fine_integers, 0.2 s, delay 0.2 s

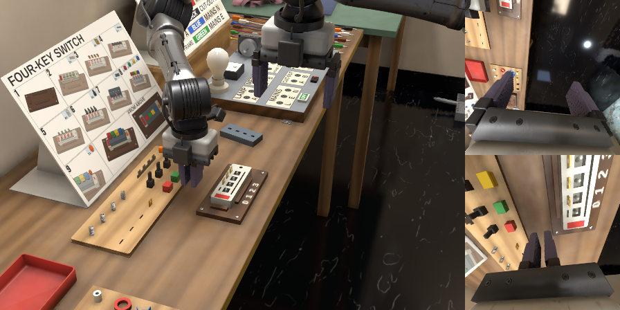R 373 -262 869, -1 0 -100, 0 100 0, 10. L 477 -39 1141, 0 0 -100, 0 100 0, 94. Base. Camera 1263 150 1528, -80 -29 -53, -35 94 0
37309,-26188,86891,28,-31341,20,1030,47687,-3936,114122,9,-31416,-2,9400,0,0,0

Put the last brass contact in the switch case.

41531,-31560,86662,28,-31359,19,1030,47679,-3916,114123,9,-31411,-7,9400,-11,0,1
